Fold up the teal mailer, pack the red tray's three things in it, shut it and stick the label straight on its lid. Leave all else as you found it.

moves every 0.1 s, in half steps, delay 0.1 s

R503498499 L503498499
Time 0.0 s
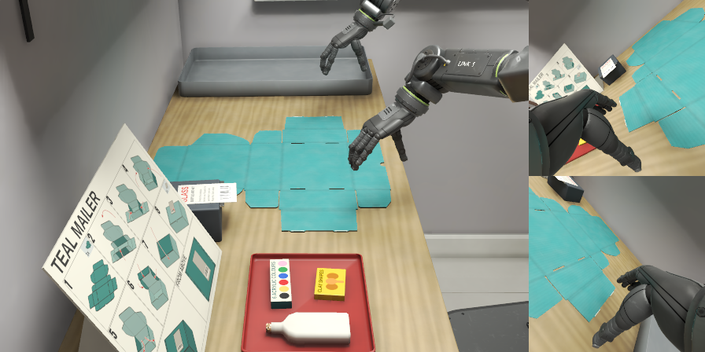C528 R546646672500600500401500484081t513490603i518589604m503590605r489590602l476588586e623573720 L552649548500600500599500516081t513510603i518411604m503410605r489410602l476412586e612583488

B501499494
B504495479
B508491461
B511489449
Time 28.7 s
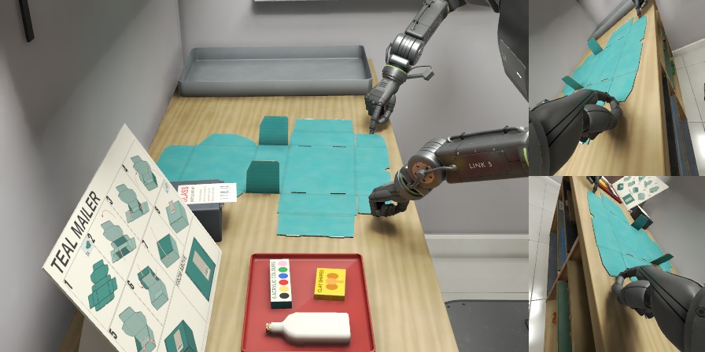C528 R570680660499600500426499433000t528566580i523590603m504534554r492532549l481531546e629609731 L558680539499600500560501420000t528435580i523414604m504466554r492469550l481469545e622604477

R500504494
R501504492501496498500 Li510482491
R501504490i507511495 Li510480490
R501504492 Li510480489
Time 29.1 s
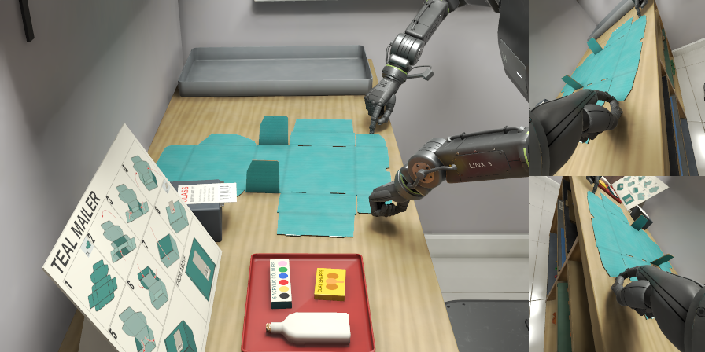C528 R570680660499600500426499433000t528566580i522588603m504534554r492532549l481531546e629609731 L558680539499600500560500420000t528435580i523412603m504466554r492469550l481469545e622604477

Ri509512494
Ri509513494
R502502494i510515493 Li511479488
R502498494i511516493 Li511478488
R502492494i511516492
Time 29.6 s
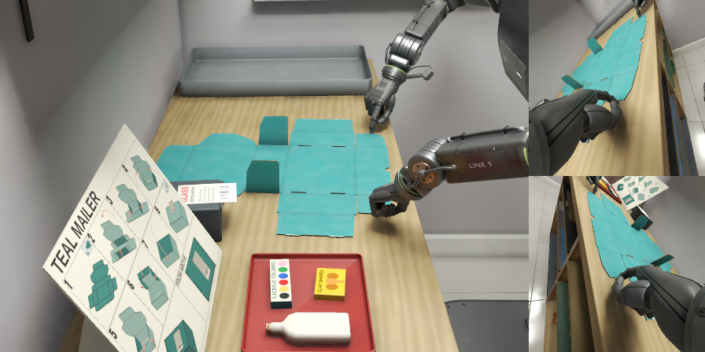C528 R569680659499600500426499433000t528566580i521587603m504534554r492532549l481531546e628609731 L558680538500600500560500420000t528435580i524412602m504466554r492469550l481469545e622604477

R503484492i512517492 Li511478488
R503470486
R503454480i513519491 Li511481488
R501442471i514521489 Li511480487
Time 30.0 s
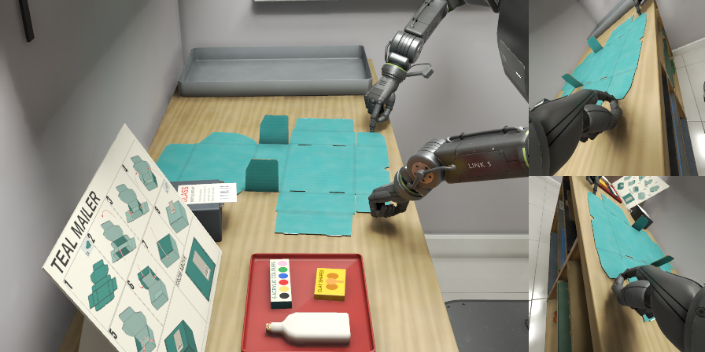C528 R569678660500600501426500433000t528566580i522585604m504534554r492532549l481531546e629608731 L558680539500600500561500420000t528435580i524408603m504466554r492469550l481469545e622604477

R499438460i514522488 Li512482488
R497440446498492499500i515523488
R494450435498490499500
R494474424501486498500i515523488 Li513481487
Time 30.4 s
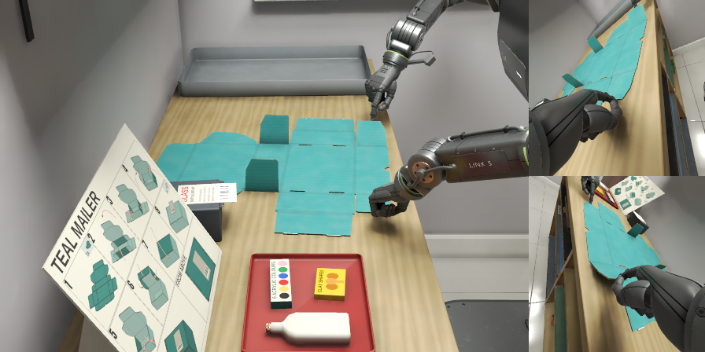C528 R569668656499600501426499433000t528566580i522584604m504534554r492532549l481531546e627607731 L558680539500600500561500421000t528435580i523408603m504466554r492469550l481469545e622604477

R489496425501486498500i509513489 Li508490490
R490508423500486500500i503505495 Li501497497
R491518421500486500500i500502499e421538459 Li497504504
R490532423500488500500i497497503 Li492513510
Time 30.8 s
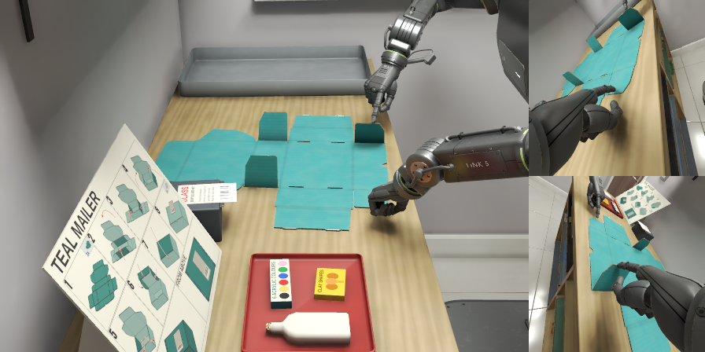C528 R567666643500600500431500428000t528566580i538610590m504534554r492532549l481531546e616612727 L558680540500600500559500420000t528435580i536389589m504466554r492469550l481469545e622604477

R490542429499490502500i492488509 Li492514510
R494552443i491486510 Li492510506
R498554457i492488507 Li495508504
R501546473i494492504 Li497505502
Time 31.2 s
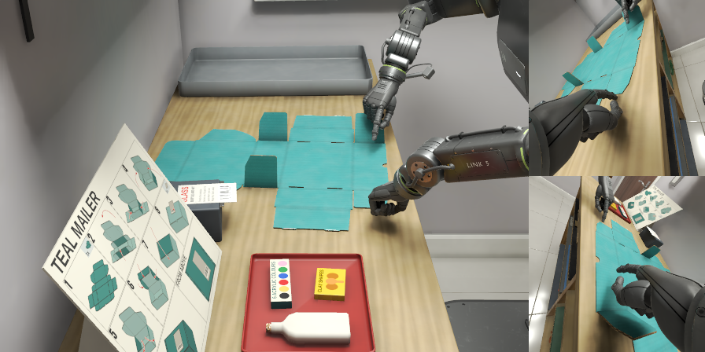C528 R565672632500600500435500424000t528566580i530600598m504534554r492532549l481531546e606619720 L558680540500600500559500419000t528435580i527403600m504466554r492469550l481469545e622604477

R501534484
R500520494500500500500
hold
hold
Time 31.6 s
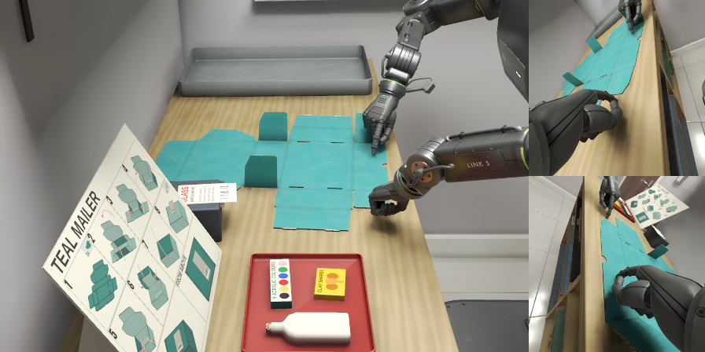C528 R565678628499600500436500423000t528566580i525593602m504534554r492532549l481531546e604624717 L558680540500600500559500419000t528435580i524408602m504466554r492469550l481469545e622604477

hold
hold
R502508501 L497498509
R502516501 L494498519e480498504
L495498528
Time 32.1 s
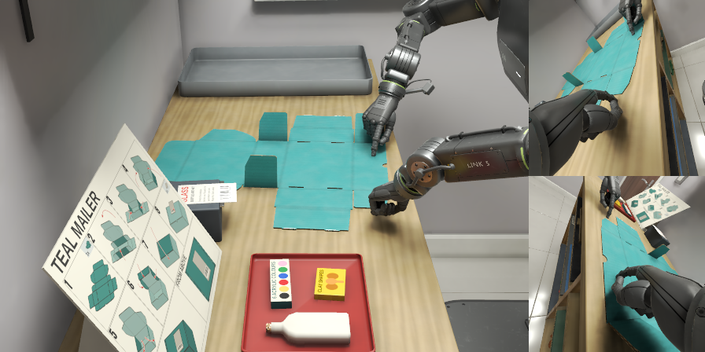C528 R565679628500600500436500423000t528566580i525592602m504534554r492532549l481531546e604624717 L558680540500600500559500419000t528435580i524408602m504466554r492469550l481469545e622604477

L500500532
R502510501 L500500525
L501500515
Li503496499
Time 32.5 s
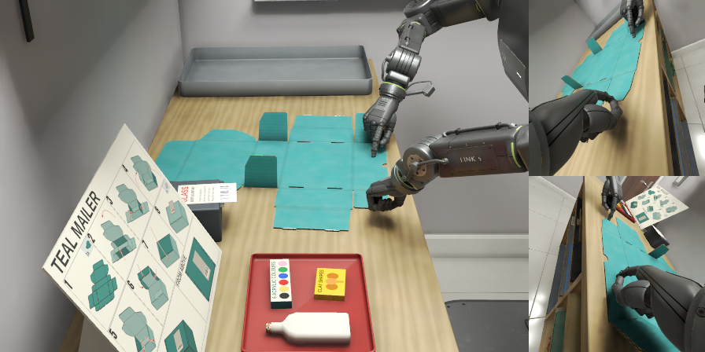C528 R565680628499600499436498423000t528566580i524593601m504534554r492532549l481531546e604625717 L558680544500600500559500420000t528435580i522411603m504466554r492469550l481469545e618604478

Ri500498501 Li503494498
L501500504i504493498
L501496503
L501490503i505492497
L501484504
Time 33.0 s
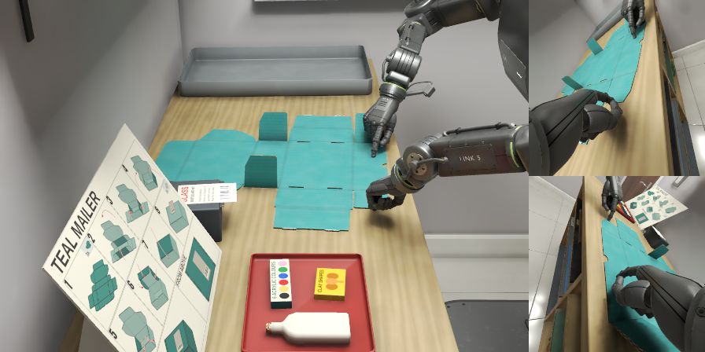C528 R565680628498600498436498423000t528566580i524593602m504534554r492532549l481531546e604625717 L558680544499600500560501420000t528435580i521413604m504466554r492469550l481469545e618604478

L501468509i506492497
Ri500498501 L504456514i506490496
L505444523501502498500i507489496
L508438534
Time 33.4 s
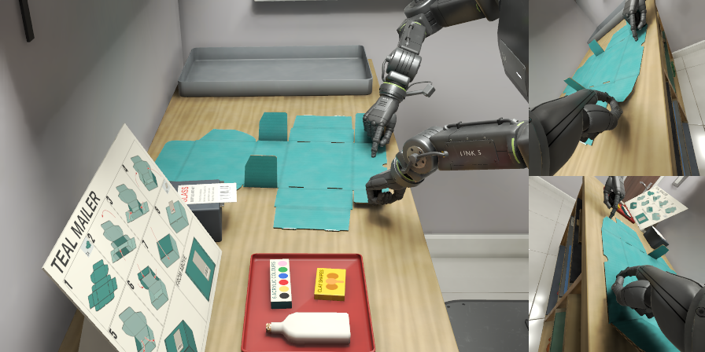C528 R565680628498600498436498423000t528566580i524593602m504534554r492532549l481531546e605625717 L557676545499600500560500420000t528435580i522413604m504466554r492469550l481469545e619603478

Ri501498501 L506438551501506498500i508488495
L508446564500508500500i508489495
L507470574500512500500i509488495
L507498580498514499500i509487494
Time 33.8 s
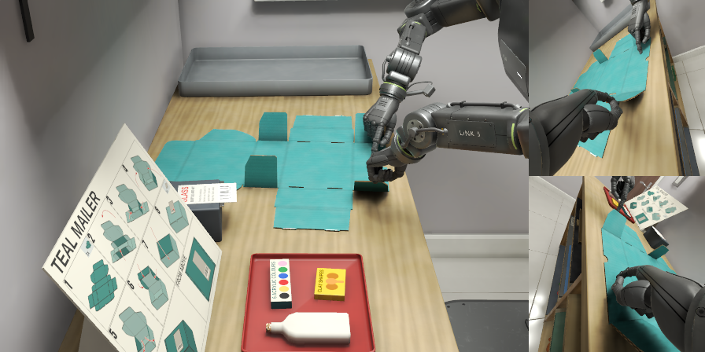C528 R565680628498600498436498423000t528566580i523592602m504534554r492532549l481531546e604625717 L558666550499600501559501419000t528435580i522412603m504466554r492469550l481469545e618601478

Ri502497501 L505522584497514497500i508488494
L501534585495514496500i504496497e418518538
L503542579497512497500i499501501e420520543
L504548569498510499500i498503502
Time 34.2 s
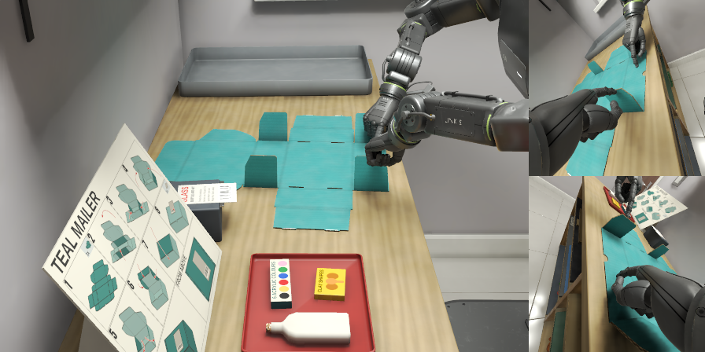C528 R565680628499600498436498423000t528566580i525594601m504534554r492532549l481531546e604625717 L559666564499600501553501415000t528435580i535393593m504466554r492469550l481469545e608603482

L506554557i496505504
Ri500495502 L506556544i496505504
L505546529500502500500i496506504
Ri500495502 L502534518i496505503
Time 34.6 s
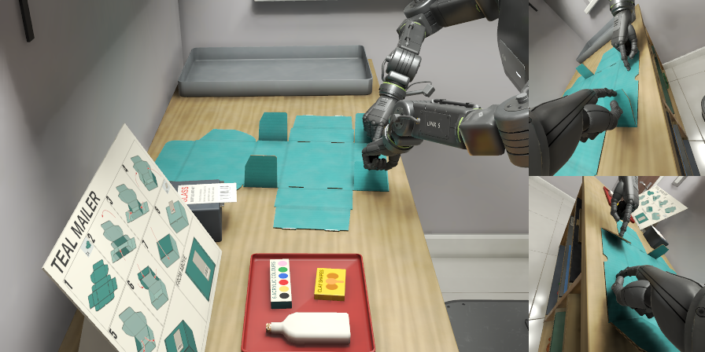C528 R565680628499600498436498423000t528566580i525593602m504534554r492532549l481531546e604625717 L559674574500600500549500413000t528435580i531397596m504466554r492469550l481469545e598608488

L502520507i495506504
Li496506503
Ri499495502 Li495508503
Li495509503
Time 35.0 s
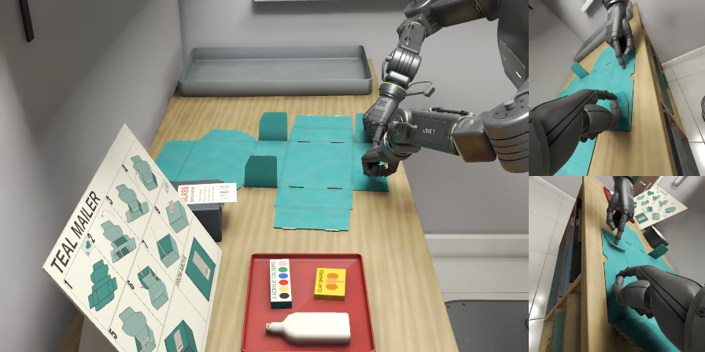C528 R565680628498600498436498423000t528566580i525593602m504534554r492532549l481531546e604625717 L559678576500600501549501413000t528435580i527402600m504466554r492469550l481469545e596610489

Li496509503
Li497509503
R499484504 Li498509503
R497438509505502497500 Li498509503
R497402528
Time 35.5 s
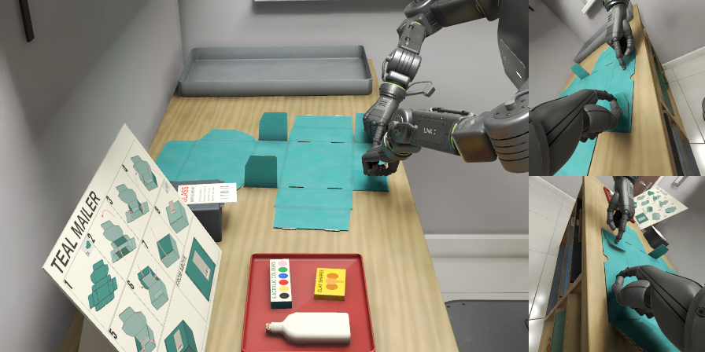C528 R565680628499600498436498423000t528566580i524593602m504534554r492532549l481531546e604625717 L559678576500600501548501413000t528435580i523405601m504466554r492469550l481469545e597610489

R504386558i500501499 Li498509503
R510404590500502500500i500503499 Li498510503
R516428617500502500500 Li498510504
R519460633500506500500i500502499
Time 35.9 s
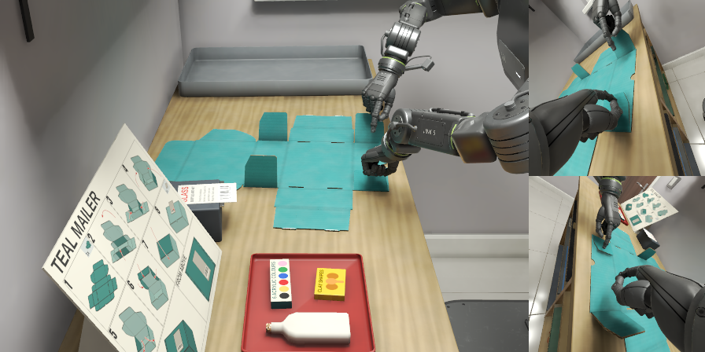C528 R565664636499600500435500424000t528566580i524590603m504534554r492532549l481531546e609615723 L559678576500600502548502413000t528435580i523406601m504466554r492469550l481469545e597610489

R522490642500510500500 Li499510504
R519524620500510500500
R514560578501508498500
R506570532 Li500510503
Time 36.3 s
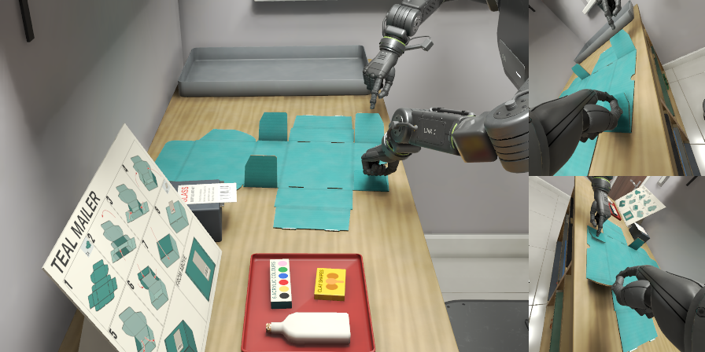C528 R568661657499600500432499427000t528566580i524592602m504534554r492532549l481531546e629604732 L559678576499600502549502413000t528435580i523407602m504466554r492469550l481469545e597610489

R501554496
R497524472502502501500 Li500510502
R496496454 Li500509502
R496484444e453516488 Li500508502
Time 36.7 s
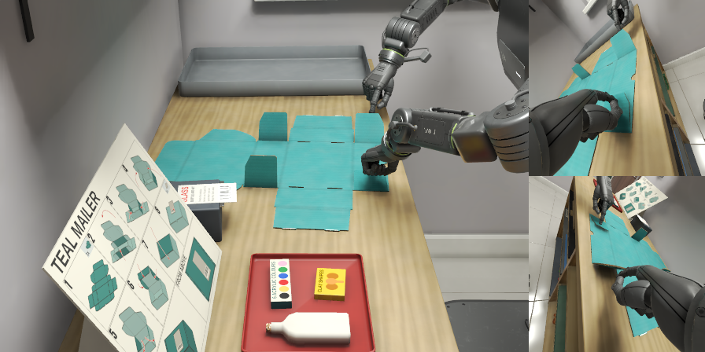C528 R568670660500600500431500428000t528566580i524592602m504534554r492532549l481531546e630606732 L559678576499600502549502413000t528435580i524408602m504466554r492469550l481469545e597610489

R496480437500498500500 Li500509502
R493486432500496500500
R491498427500494500500
R489514425500492500500
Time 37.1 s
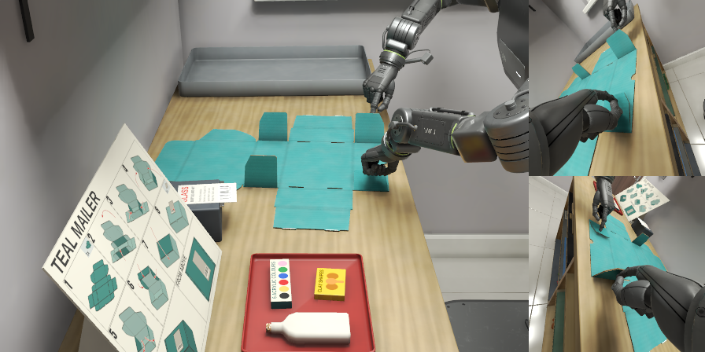C528 R567667651500600500431500428000t528566580i524592602m504534554r492532549l481531546e622609730 L559678576499600502549502413000t528435580i524408602m504466554r492469550l481469545e597610489

R489530425499492502500i501501500
R493542434499492502500
R495550446 Li500508503
R498548461
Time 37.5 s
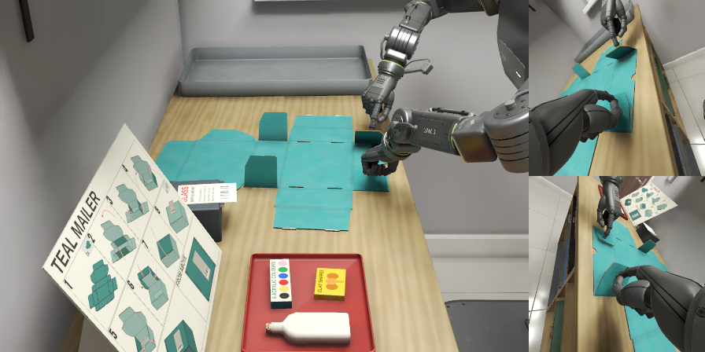C528 R565671639500600500434500425000t528566580i524591602m504534554r492532549l481531546e611616724 L559678576499600502549502413000t528435580i524409602m504466554r492469550l481469545e597610489

R500540475 Li500507503
R500526487500500500500
R500514494
R501506498 L503502499
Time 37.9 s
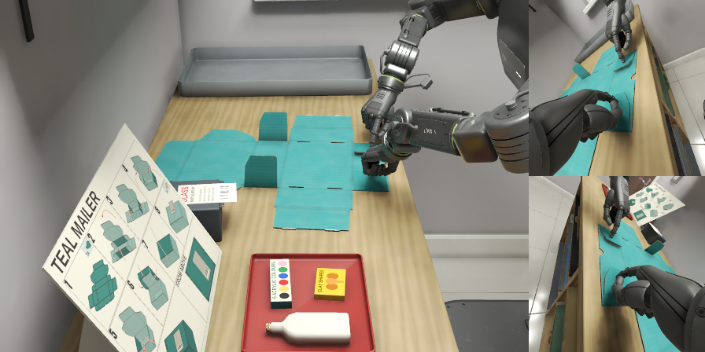C528 R565677634499600500435499424000t528566580i524592602m504534554r492532549l481531546e608621720 L559678576499600502549502413000t528435580i524409603m504466554r492469550l481469545e597610489

R500496500i501501499 L501494496i501506502
R501480504 L501478492
R501458509 L502456488i501506501
R506438521 L501436479i501501499
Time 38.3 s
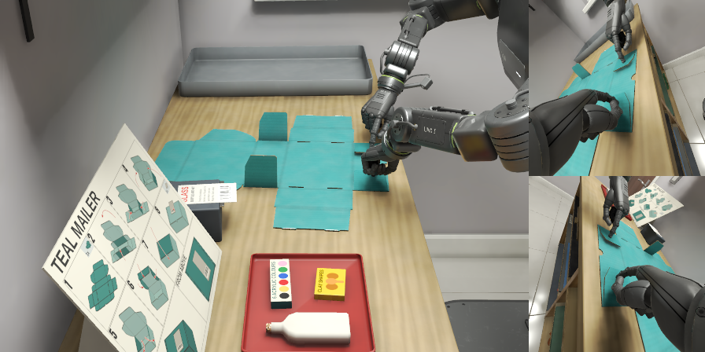C528 R565677634499600499435499424000t528566580i524592602m504534554r492532549l481531546e608621721 L559677576500600501549501413000t528435580i524413604m504466554r492469550l481469545e597610489

R508426539 L499428464i501498499
R509424554i500500501 L497424446i500494498
R509426566 L494426435i499494498
R507438559 L494438441i499495498
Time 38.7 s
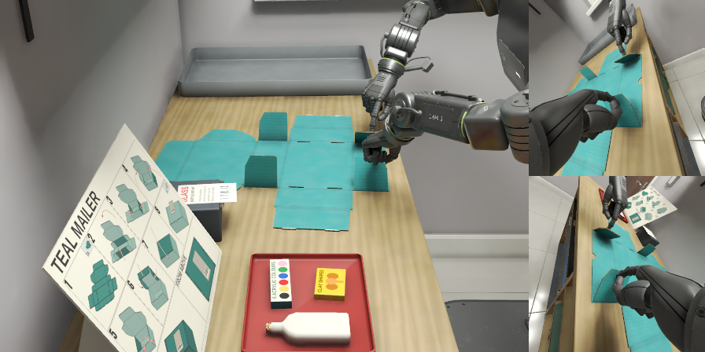C528 R565667639499600500435500424000t528566580i525593601m504534554r492532549l481531546e612614725 L559666570500600500549500413000t528435580i525413603m504466554r492469550l481469545e602604485

R506460540 L498460461
hold
L500494494i500499500
hold
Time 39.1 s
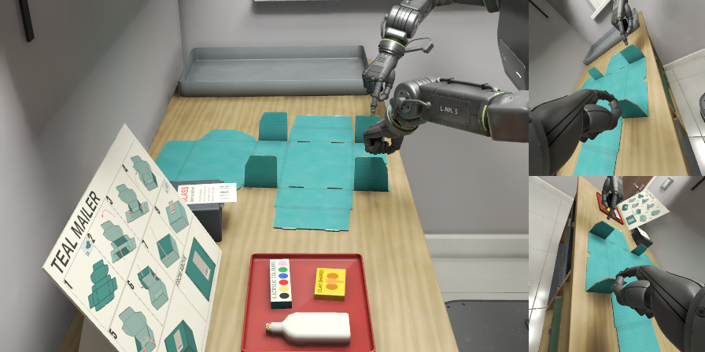C528 R566659646499600500435499424000t528566580i525593602m504534554r492532549l481531546e619608729 L558659563500600501549501413000t528435580i524408602m504466554r492469550l481469545e609601481

hold
hold
hold
hold
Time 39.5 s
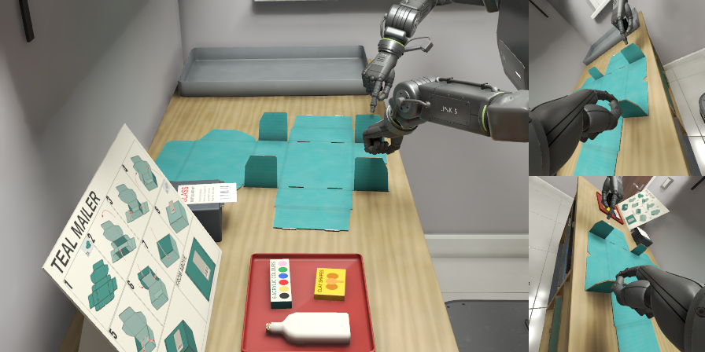C528 R566659647500600500435500424000t528566580i525593602m504534554r492532549l481531546e619608729 L558658563500600501549500413000t528435580i524407602m504466554r492469550l481469545e609600481

L502502501
hold
hold
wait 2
Rt500499502i499499500m500500501
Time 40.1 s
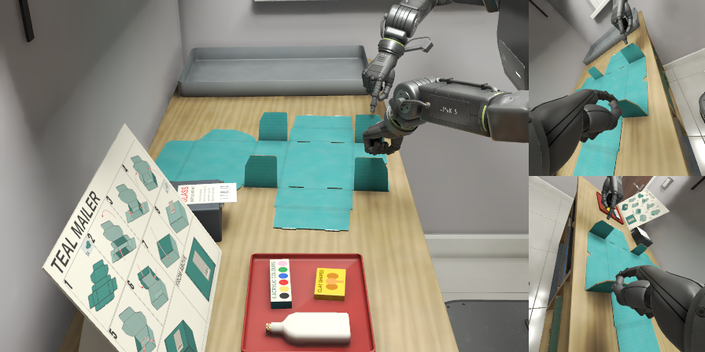C528 R566659647500600500435500424000t528566580i525593602m504534554r492532549l481531546e619608729 L558659563500600501549500413000t528435580i524407602m504466554r492469550l481469545e609601481

Rt499487513i497499500m500499510r500498504l501500501
Rt495463524i495498501m500509534r500497520l502496510
Rt490437523i495498502m499535548r498522548l500505534
Rt488441512i496498501m499554539r498551548l496534544
Rt489456500i498498501m499548518r498561530l493559529
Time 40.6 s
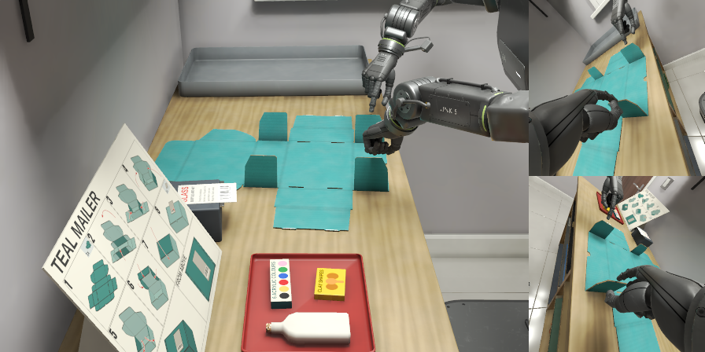C528 R566659647500600500435500424019t524534603i520591603m504540587r492529573l482527559e619608729 L558659563500600501549500413000t528435580i524407602m504466554r492469550l481469545e609601481

Rl496548509
Rm500510499l497527494
Rl500510495
Rl500505497
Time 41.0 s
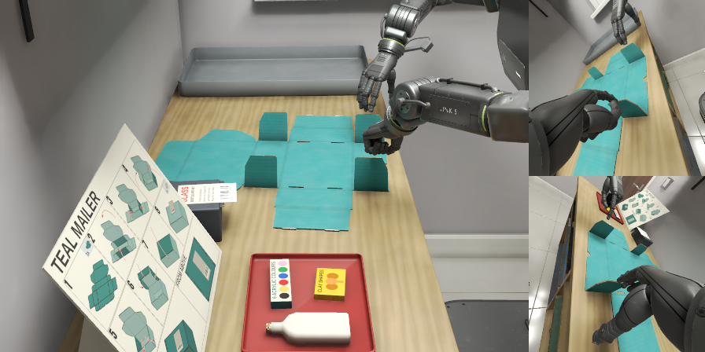C528 R566659647500600500435500424081t513491603i518589604m503588605r490589603l477583588e619608729 L558659563500600501549500413000t528435580i524407602m504466554r492469550l481469545e609601481

hold
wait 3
R471494467500492500500e448508478 L477492469500502500500
R442490434500486500500e407520458 L453486438
R415486406500480500500e372522434 L433482412500504500500
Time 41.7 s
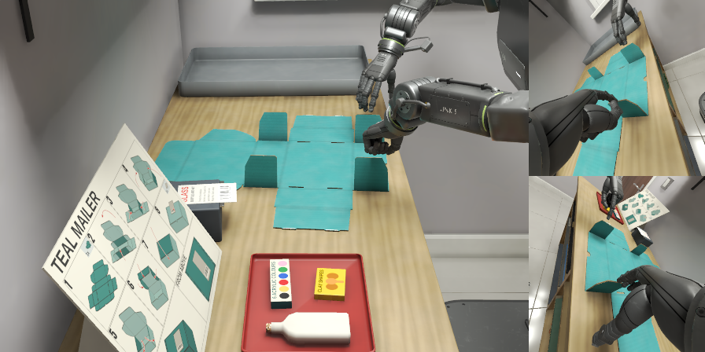C528 R566659646500600500435500424081t513490603i518589604m503589605r490590603l477586587e618608728 L557659562500600500548500413000t528435580i524407602m504466554r492469550l481469545e609600481

R406484397500478500500 L425482403500504500500
R405482394499478502500 L426480401499504502500
R405486394499478502500 L427482404499504502500
R405500399499476502500 L431504409499504502500
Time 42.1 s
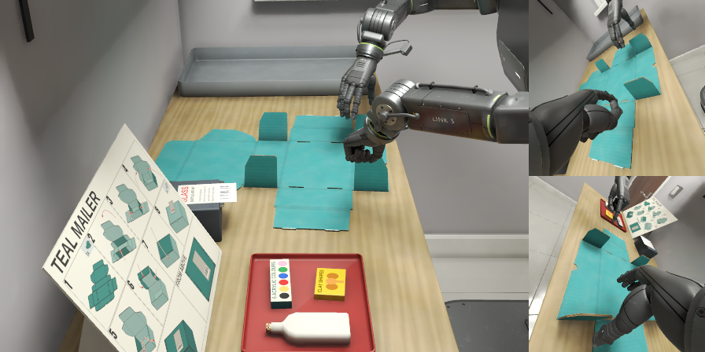C528 R551657631500600500445500417081t513490603i518589604m503589605r490590603l477586587e597611717 L546656548501600500547500412000t528435580i524407602m504466554r492469550l481469545e611600480

R403522404499476502500 L431530416499506502500
R409554419499476502500 L434552421500506500500e460510518
R419582435499478502500 L434562425498506499500e456520523
R437598456499482502500 L438566428497506501500e453526526
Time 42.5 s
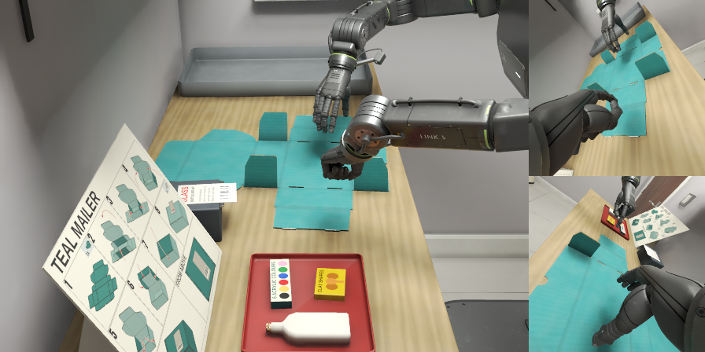C528 R536659615501600500456501410081t513490603i518589604m503589605r490590603l477586587e582614700 L534659533501600501544501410000t528435580i524407602m504466554r492469550l481469545e608601481

R456602473499486504500 L444570435e450532530
R477590488 L459574452e454532529
R491572497 L472572471499502502500
R497546501 L487564489
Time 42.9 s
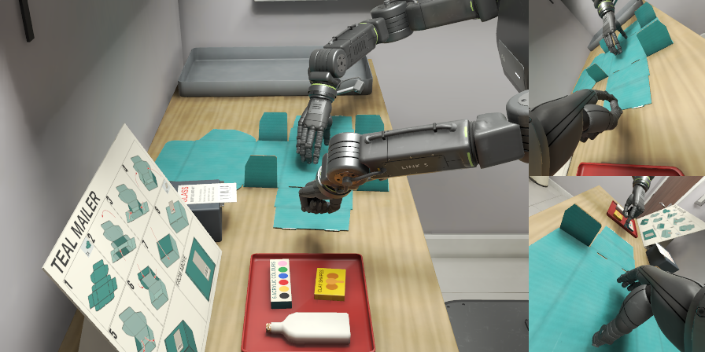C528 R527675608500600500465500406081t513490603i518589604m503589605r490590603l477587586e578622690 L525670522501600501542500409000t528435580i524407602m504466554r492469550l481469545e601605485

L496550501
L503532516
L503518528
Rm500501502 L502508526
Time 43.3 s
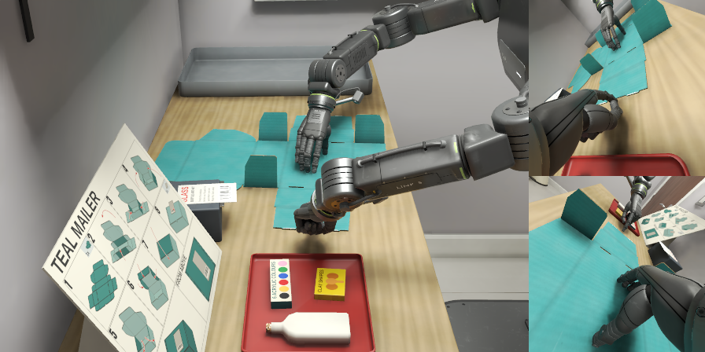C528 R526679608498600498465498406081t513490603i518589604m503589604r490590603l477587586e579624689 L523679521500600501541501409000t528435580i524407602m504466554r492469550l481469545e598609488

L501502517
hold
Rm499502502
Rt499500500m499503502 Li502496499
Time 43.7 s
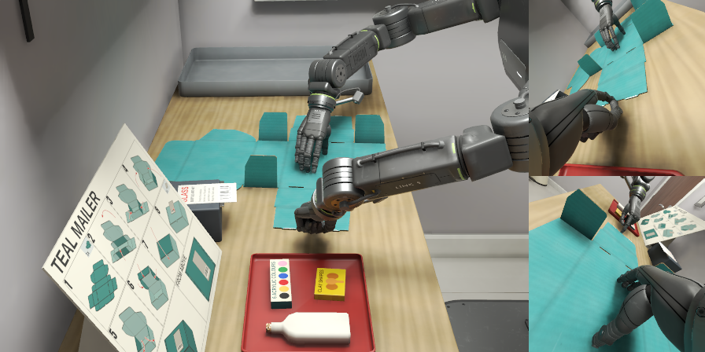C528 R526679608498600498465497406081t513489603i518589604m504588605r490590603l477587586e579624689 L523680524500600501541501409000t528435580i522412603m504466554r492469550l481469545e598609488

Li503495498
Rt499501500 Li503494498
R501516503506500496500m499504501 Li504493498
Li504492497
Rt500502500
Rm499505500
Rt501503500 Li505491496
Li505490496
Rt501503501m499505500 Li506489496
Rm499505500 L502502507498502499500i506488495
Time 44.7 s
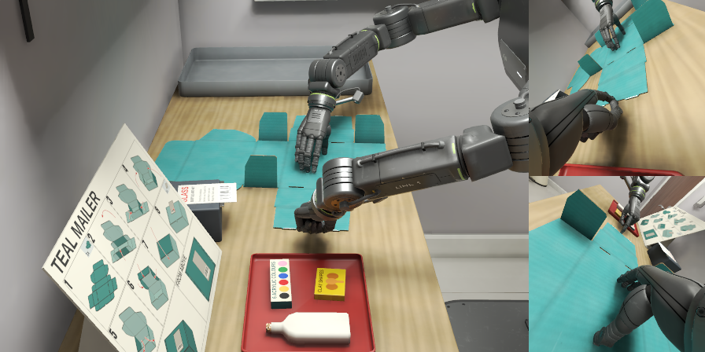C528 R526678608498600498465497406081t513491603i518589604m504589605r490590603l477587586e579624689 L523680524500600501542501409000t528435580i523412603m504466554r492469550l481469545e598610488

Rm499506500 L502500507
Rm498506500 L502498507i506489495
L499492508i506488495
Rm498507500 L501486509i506488494
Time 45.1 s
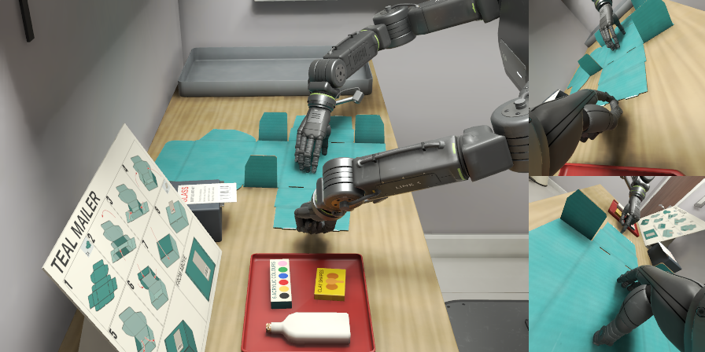C528 R526678608498600498465497406081t513492603i518589604m504588605r490590603l477587586e579624689 L523680524500600501542501409000t528435580i523411603m504466554r492469550l481469545e598609488

L501474511i506489495
L502460513i506485492
Rm498508500 L504448520i506487494
L504440531i506486493
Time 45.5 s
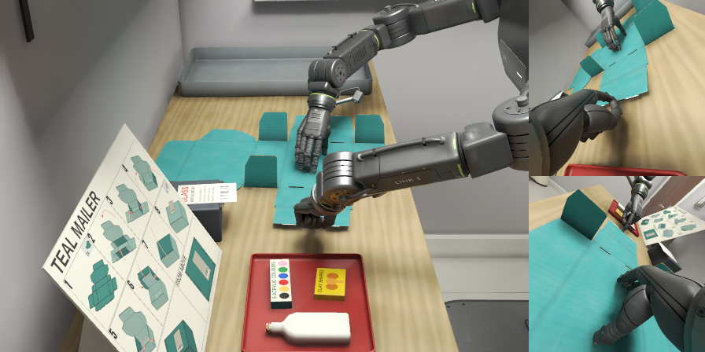C528 R526678608498600498465497406081t513492603i518589604m504588605r490590603l477587586e579624689 L523677524500600500542500409000t528435580i523412603m504466554r492469550l481469545e598608488

L505438542i506485493
Rm498508499 L506442553i507484492
L507450559e496476501
L508460564i507483491e490478505
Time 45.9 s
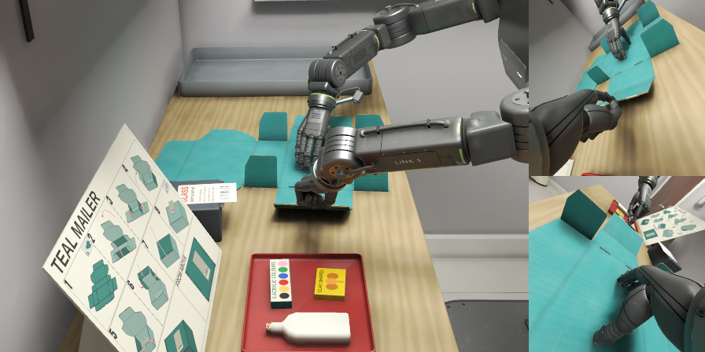C528 R526678608498600498465498406081t513492603i518589604m503591605r490590603l477587586e579624689 L524667528499600500542501409000t528435580i523412603m504466554r492469550l481469545e599604486

L506474557i506485492
Rm499501500 L504488537i502493496
Rt501502500m499500501 L501492503i496505503
Rm499498501 L499498466i495509505
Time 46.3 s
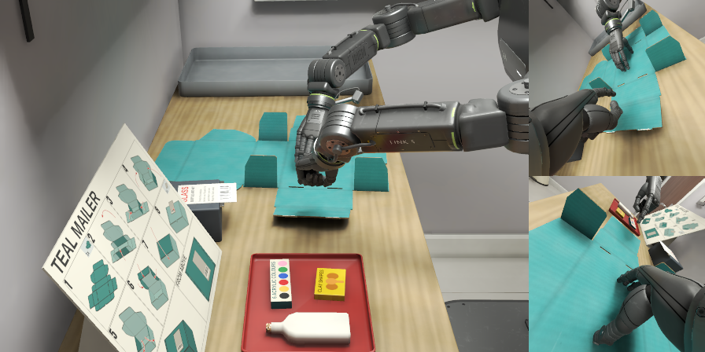C528 R526679608499600499465499406081t513492603i518589604m503595604r490590603l477587586e579624688 L524662537500600500541500409000t528435580i530395595m504466554r492469550l481469545e598602487

Rm499497501 L501486473500506500500i496508505
Rm499496502 L508466520500514500500i498506503
Rm500495502 L522446573500522500500i499505502
Rm500494502 L534436606500528500500e477476513
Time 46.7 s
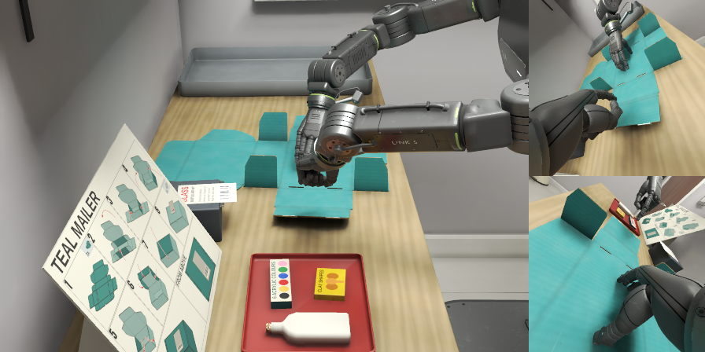C528 R526679608499600499465499406081t513491603i518589604m503595604r490590603l477587586e579624688 L525660535500600500538500408000t528435580i525404600m504466554r492469550l481469545e599601487

Rm500493502 L555444613500532500500
L581460605500532500500
Rm500492502 L603478594500532500500
Rm500491502 L618492582501532498500
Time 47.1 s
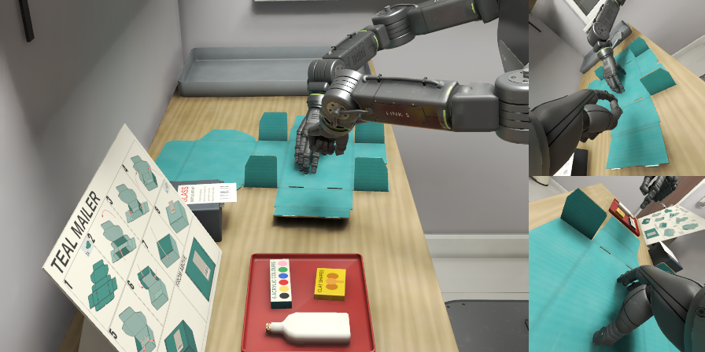C528 R526679608499600499465499406081t513491603i518589604m503594604r490590603l477587586e578624688 L532651551500600500523500403000t528435580i525408601m504466554r492469550l481469545e596598488

Rm500490503 L605500563501526498500
Rm500489503 L571504541
Rt500503501m500488503 L536502518501508498500
Rm500487503 L513502506
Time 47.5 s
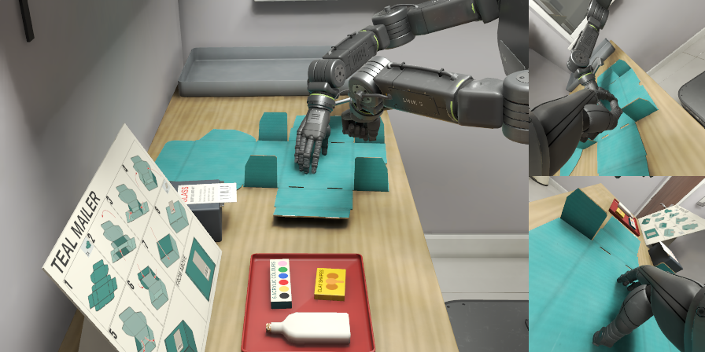C528 R526679608498600499465498406081t513491603i518589604m503594604r490590603l477587586e578624688 L547650562499600500509500400000t528435580i525408601m504466554r492469550l481469545e599598486

Rm500486503
hold
Rm501486502
Rm501485502
L499500504
Rm501484502
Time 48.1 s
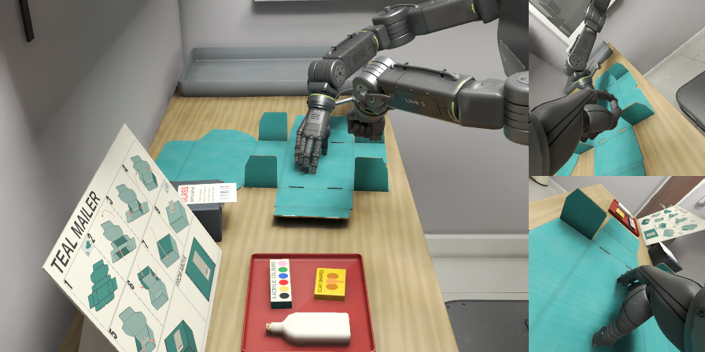C528 R526679608498600498465498406081t513490603i518589604m503593605r490590603l477587586e579624688 L550650563500600500507500400000t528435580i525408601m504466554r492469550l481469545e599598486

hold
Rm501483502 L499498504
hold
R504514506m500484502
Rm500484503
